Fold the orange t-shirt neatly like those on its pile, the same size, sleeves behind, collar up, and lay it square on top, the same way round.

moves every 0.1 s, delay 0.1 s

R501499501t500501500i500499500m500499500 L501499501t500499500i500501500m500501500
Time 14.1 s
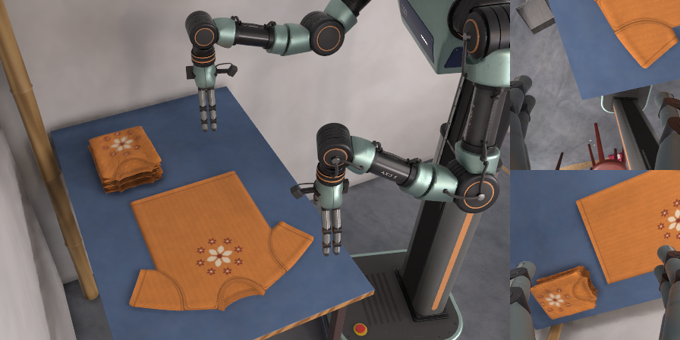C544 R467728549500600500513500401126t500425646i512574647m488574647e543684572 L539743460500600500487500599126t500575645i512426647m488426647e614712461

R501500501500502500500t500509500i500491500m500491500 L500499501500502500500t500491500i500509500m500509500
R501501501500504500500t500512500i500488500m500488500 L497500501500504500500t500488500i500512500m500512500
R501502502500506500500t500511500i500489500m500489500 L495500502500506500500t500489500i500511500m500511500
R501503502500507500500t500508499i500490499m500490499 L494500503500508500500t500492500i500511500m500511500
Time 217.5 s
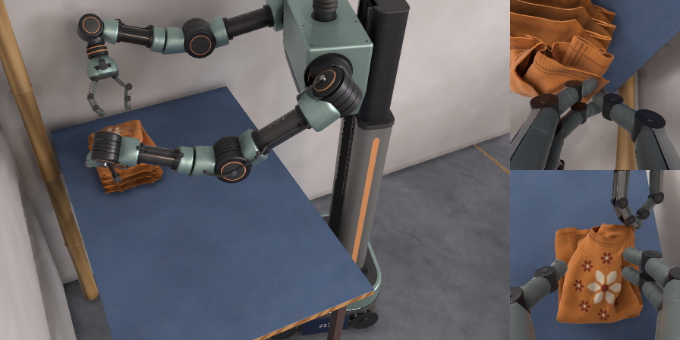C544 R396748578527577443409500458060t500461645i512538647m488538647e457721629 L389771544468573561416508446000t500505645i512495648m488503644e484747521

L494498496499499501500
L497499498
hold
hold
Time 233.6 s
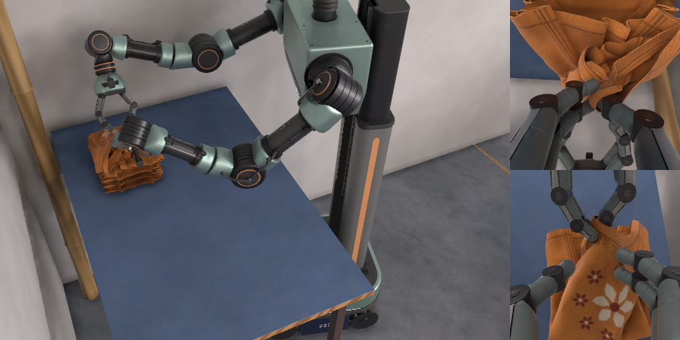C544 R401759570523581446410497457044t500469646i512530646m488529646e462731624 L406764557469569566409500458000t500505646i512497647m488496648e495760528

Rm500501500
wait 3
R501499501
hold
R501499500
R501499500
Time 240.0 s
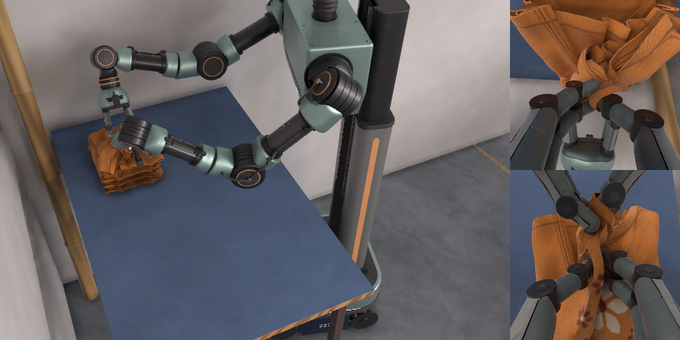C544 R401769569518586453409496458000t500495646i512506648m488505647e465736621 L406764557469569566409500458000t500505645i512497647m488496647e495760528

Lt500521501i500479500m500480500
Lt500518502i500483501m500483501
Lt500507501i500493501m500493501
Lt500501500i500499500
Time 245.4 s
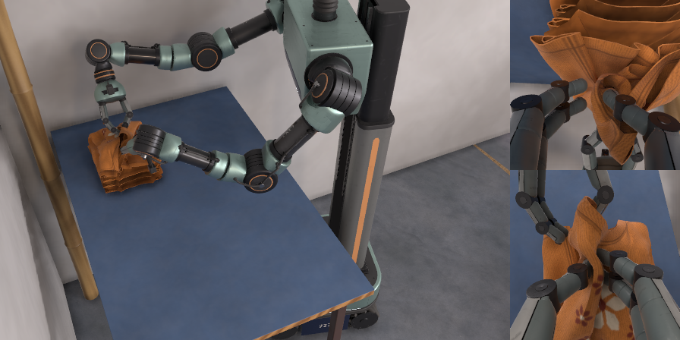C544 R400764571527577442409500458000t500495646i512506648m488505647e461731626 L413771561468567567409500458016t500517645i512484646m488484646e503767531

L498499507
hold
L501499501
hold
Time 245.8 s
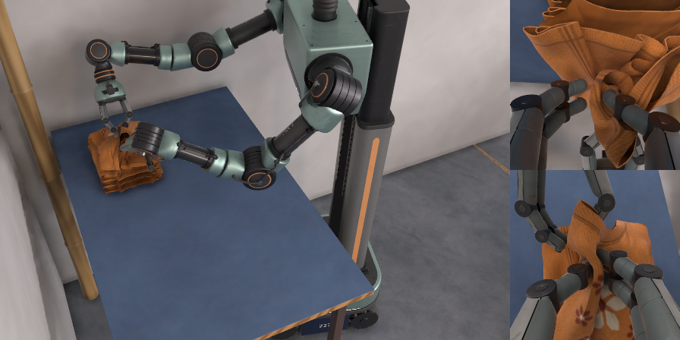C544 R400764571527577442409500458000t500495646i512506648m488505647e461731626 L413771562468567567409500458016t500517645i512484646m488484646e502767533

hold
Lt500496500i500504500m500504500
hold
Lt500495500i500504500m500505500
Lt500495500i500505500m500505500
Lt500496500m500505500
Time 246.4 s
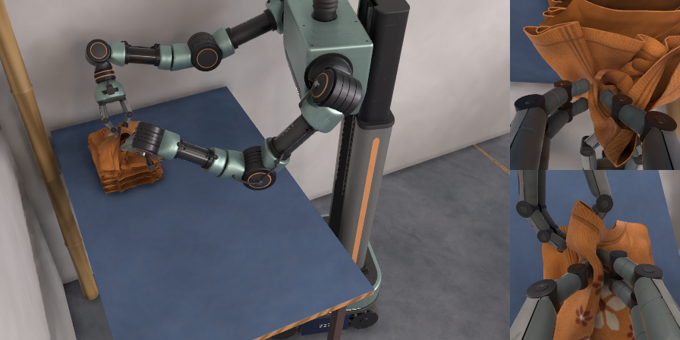C544 R400764571527577442409500458000t500495646i512506648m488505647e461731626 L413771562468567567409500458008t500513645i512488646m488488646e502767533

Lt500495500i500505500m500505500
Lt500495500i500505500m500505500
Li500505500m500505500
Lt500495500i500505500m500505500
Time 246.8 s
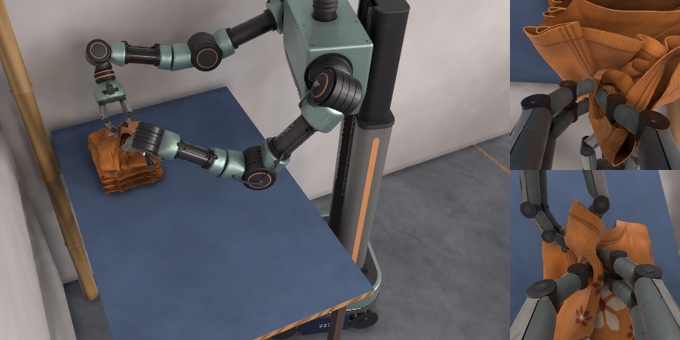C544 R400764571527577442409500458000t500495646i512506648m488505647e461731626 L413771562468567567409500458000t500507646i512493647m488493647e502767533

Lt500495500i500506500m500506500
Lt500494499i500506499m500506499
Lt500487493i500511495m500512494
Lt500475485i500520489m500521489
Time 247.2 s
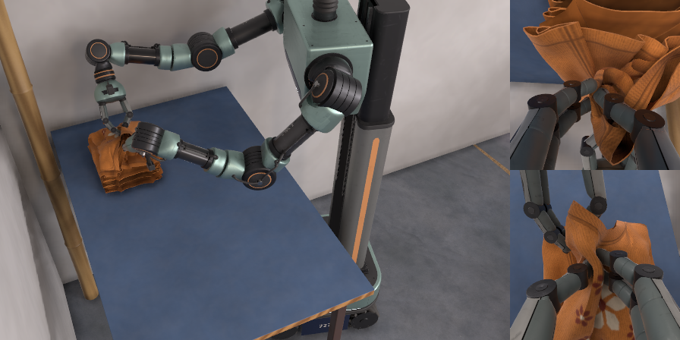C544 R400764571527577442409500458000t500495646i512506648m488505647e461731626 L413771562468567567409500458000t500506646i512496647m488495648e502767533

Lt500467478i500526484m500527484
Lt500468479
hold
Li500525486
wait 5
R502500500 L502499501
R503502500501500501500 L504499501
R504503500502500501500 L506500501500500499500
R504503500503500501500 L506500502
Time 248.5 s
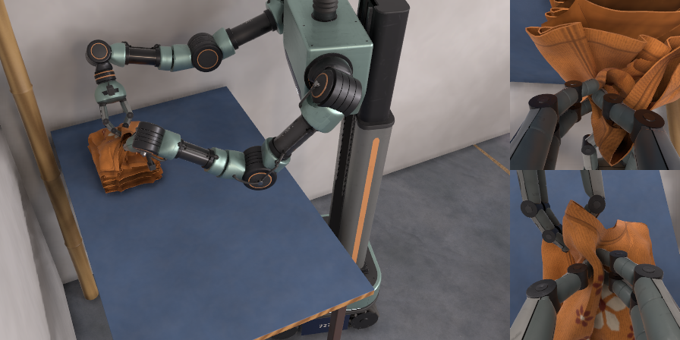C544 R401766571526578444409500458000t500495646i512506648m488505647e462732625 L414771563469567567409501458000t500505646i512496647m488495648e503767533

R504503500503500501500 L506499502
R504504500502500501500 L506499502
R504504500502500501500 L506499502
R503502500 L505500501501500499500
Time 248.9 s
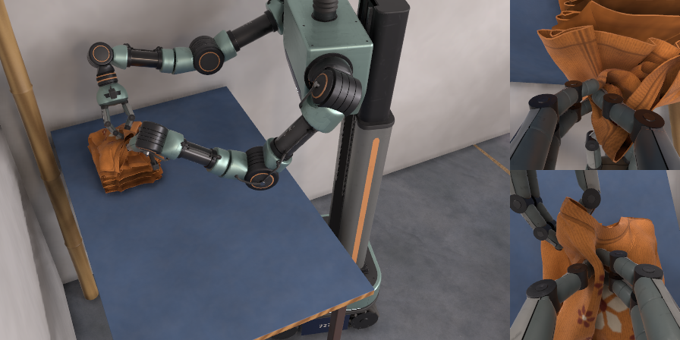C544 R402768571525580446409500458000t500495646i512506648m488505647e463733624 L416771563469567567409501458000t500505646i512496647m488495648e504768534

R503501500
hold
L501499501
hold
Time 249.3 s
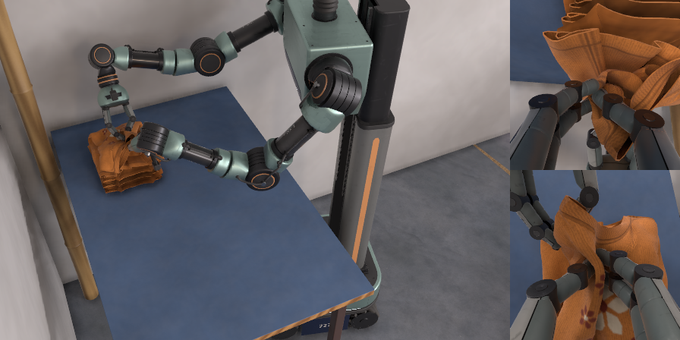C544 R402768570525581446409500458000t500495646i512506648m488505647e463734624 L416772563470567568409502458000t500505646i512496647m488495648e505768534

hold
Rt500530480i500475486m500477486
Rt500515489i500489492m500490493
Rt500491498i500510498m500511499
Rt500477499i500521499m500521499
Rt500474500i500523500m500525500
Rt500481501i500516501m500518501
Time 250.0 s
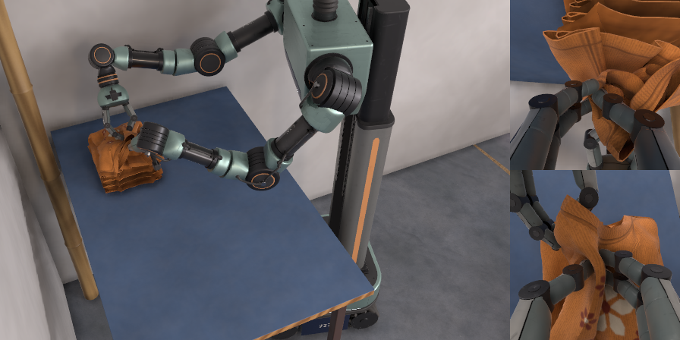C544 R402768570525580446409500458018t500482645i512518646m488517646e463734624 L416772563470567568409502458000t500505646i512496647m488495648e505768534

Rt500493500i500507500m500508500
Ri500501500m500501500
Rt500501500
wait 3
R501495502t500492500i500508500m500508500 L502499500
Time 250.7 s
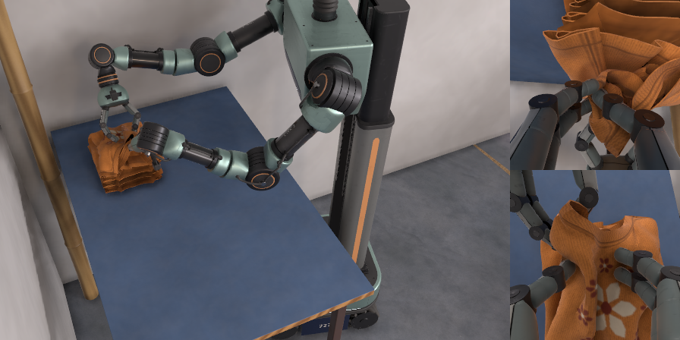C544 R402768570525581446409500458041t500471645i512528646m488528646e463734624 L416772563470567568409502458000t500505646i512496647m488495648e505768534

R500491503t500485500i500515500m500515500 L503499500
R499488504 L504499501500501500500
R499488505500499500500m500509500 L504499501500501499500
R499486505 L504499501500501499500
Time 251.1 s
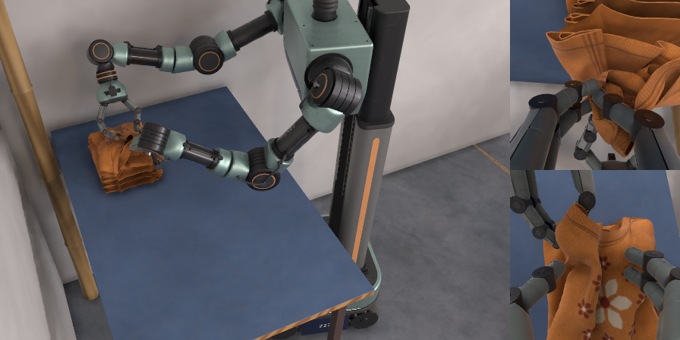C544 R401764572526581446410500457069t500457645i512542646m488542646e462732625 L417772564471567568409503458000t500505646i512496647m488495648e505769534

R499484505499500500500 L505499501500501499500
R499484505 L506500501500501499500
R499483505 L506500501500501499500
R499483505 L506500501
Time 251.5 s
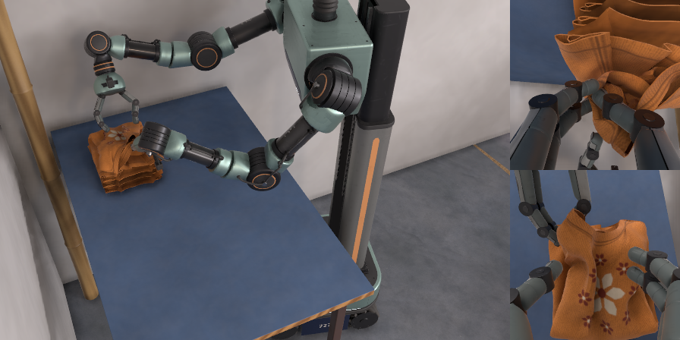C544 R400757574525580446409500458070t500456645i512543646m488543646e460729626 L419772564473567569409504460000t500505646i512496647m488495648e506769534

R499485505499500500500 L506500500501501499500
R499486504 L506501500
R498486504 L506501501501501498500
R499487503 L506500501
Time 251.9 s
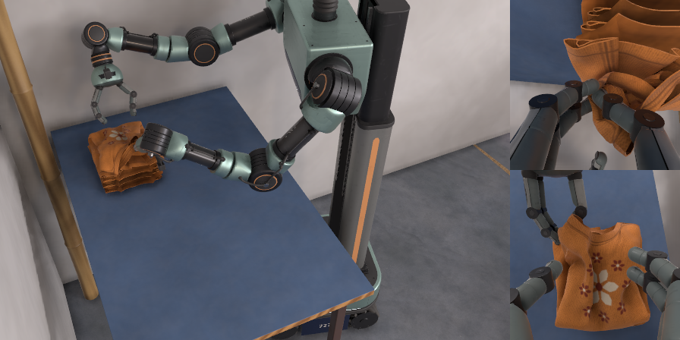C544 R399752575525580445409500458070t500456645i512543646m488543646e459726627 L421773564474567570408506461000t500505646i512496647m488495648e507770534

R500490503 L505499501
R501494501
hold
R502499500
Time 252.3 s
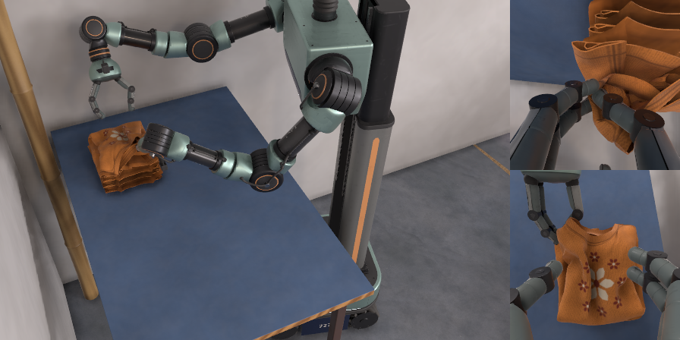C544 R398750576525580445409500458070t500456645i512543646m488543646e458724627 L422773564475567570408507461000t500505646i512496647m488495648e507770534

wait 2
L503500501500500499500
L506500502
L508500503501500498500
L508500503501501498500
